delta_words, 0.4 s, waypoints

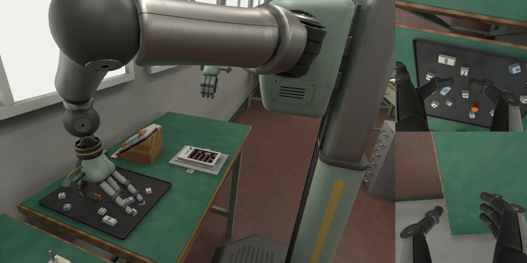R 75 306 1148, 1 100 0, -38 0 -92, 72, tips 0 -45 145, 23 44 147, 0 44 147, -23 44 147. L -240 443 500, 8 100 -3, -95 9 30, 25, tips 0 22 129, 23 -101 131, 0 -20 130, -23 -103 129. Base. Camera 479, 1 41 91, 100 -3 0

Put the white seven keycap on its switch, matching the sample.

R right 0t500500500i500500500m500500499r500501501 L left 1 down 5 near 1 cw 4 close 1t500500499i500498498m500500500r500500500 B500500500
